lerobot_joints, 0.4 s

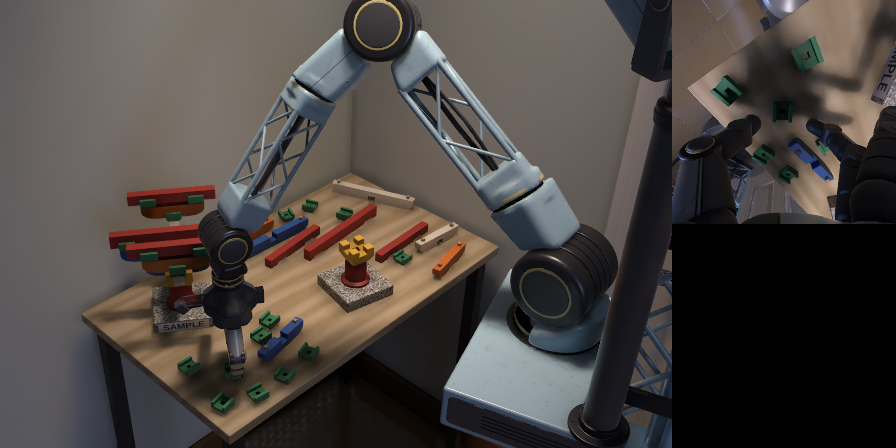R joints 13 43 33 115 -45 34 102, 634 130 62, 1 -3 -100, 64 -77 3, 62, tips 0 -44 176, 30 123 159, 0 41 178, -30 125 157. Torso joints 469. Camera -102 1186 1226, 36 -74 -56, -89 -45 1
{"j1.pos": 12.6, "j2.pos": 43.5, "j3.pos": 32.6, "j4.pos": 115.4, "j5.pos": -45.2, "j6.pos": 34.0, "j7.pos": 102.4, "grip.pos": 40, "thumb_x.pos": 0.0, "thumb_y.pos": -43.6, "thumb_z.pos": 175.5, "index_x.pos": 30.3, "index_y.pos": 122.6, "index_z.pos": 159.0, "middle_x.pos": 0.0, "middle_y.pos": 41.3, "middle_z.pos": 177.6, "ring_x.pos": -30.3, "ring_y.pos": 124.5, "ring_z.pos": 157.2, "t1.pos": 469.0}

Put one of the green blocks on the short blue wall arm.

{"j1.pos": 9.8, "j2.pos": 46.3, "j3.pos": 29.2, "j4.pos": 114.8, "j5.pos": -47.3, "j6.pos": 31.1, "j7.pos": 104.4, "grip.pos": 24, "thumb_x.pos": 0.0, "thumb_y.pos": -34.0, "thumb_z.pos": 174.6, "index_x.pos": 30.3, "index_y.pos": 123.0, "index_z.pos": 159.0, "middle_x.pos": 0.0, "middle_y.pos": 29.9, "middle_z.pos": 176.1, "ring_x.pos": -30.3, "ring_y.pos": 123.2, "ring_z.pos": 158.1, "t1.pos": 469.1}
